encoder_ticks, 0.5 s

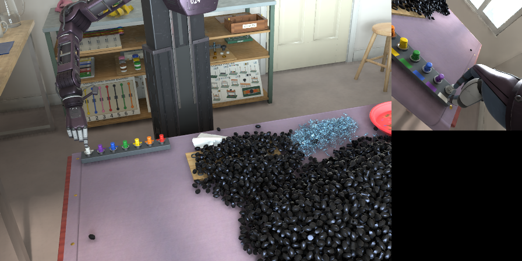R joints -57 47 31 90 79 -24 -21, 202 -521 61, 0 1 -100, 97 -25 0, 9, tips 12 24 105, 12 55 106, 6 37 62, -9 34 56, -18 33 50. Torso joints 723. Base. Camera 1402 -781 733, -76 42 -49, 52 85 -7
1403,2581,2403,3077,2942,1776,1809,9,12,24,105,12,55,106,6,37,62,-9,34,56,-18,33,50,723,0,0,2048

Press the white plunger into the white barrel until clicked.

1402,2568,2429,3097,2916,1747,1826,9,12,24,105,12,55,105,6,37,62,-9,34,56,-18,33,50,723,0,0,2048
